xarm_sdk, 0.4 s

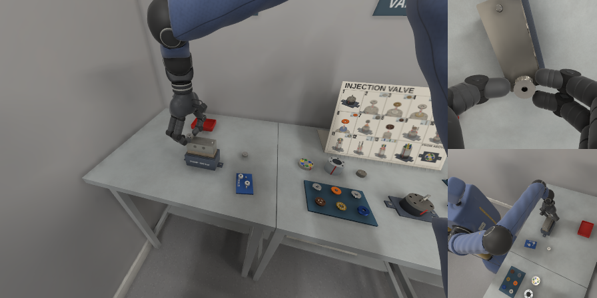R 625 155 119, 1 1 -100, -84 54 0, 27, tips 0 -26 158, 15 24 160, -15 24 160. Base. Head 3 40. Camera 140 3 479, 76 4 -65, 5 -100 0
arm.set_servo_cartesian([625.0, 155.5, 118.5, -179.8, 0.6, -122.8])
arm.set_gripper_position(150)
arm.move_thumb(0.0, -25.6, 158.2)
arm.move_index(15.2, 23.8, 159.6)
arm.move_middle(-15.2, 23.7, 159.8)
base.move(0.0, 0.0, 0.0)
head.move(3.0, 40.1)

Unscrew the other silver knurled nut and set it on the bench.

arm.set_servo_cartesian([622.9, 155.3, 118.9, -180.2, 0.2, -165.9])
arm.move_thumb(0.0, -25.3, 158.2)
arm.move_index(15.2, 23.8, 159.5)
arm.move_middle(-15.2, 23.5, 159.7)
head.move(3.2, 40.2)
